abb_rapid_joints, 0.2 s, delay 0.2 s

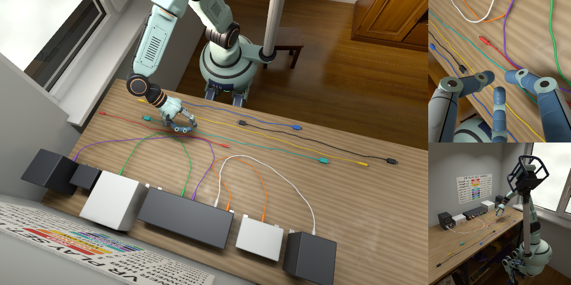R joints 20 12 105 45 72 51, 434 10 884, 3 64 -77, -4 -77 -64, 17, tips 0 -16 146, 15 8 147, -14 8 146. Torso joints 97. Base. Camera 797 269 1649, -38 -18 -91, -31 95 -6
MoveAbsJ [19.9,12.1,104.9,44.5,71.7,50.6], vmax, fine, tool0;
g_MoveTo 17.0;
Set_thumb [0.0,-16.5,146.4];
Set_index [14.5,8.3,146.7];
Set_middle [-14.3,8.1,146.3];
Set_torso [96.7];
Set_base [0.0,0.0,0.0];

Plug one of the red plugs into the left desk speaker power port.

MoveAbsJ [19.7,12.1,105.0,44.5,71.6,50.8], vmax, fine, tool0;
g_MoveTo 17.5;
Set_thumb [0.0,-16.3,146.8];
Set_index [14.9,8.0,146.4];
Set_middle [-14.1,8.2,146.1];
Set_base [0.1,13.6,0.0];
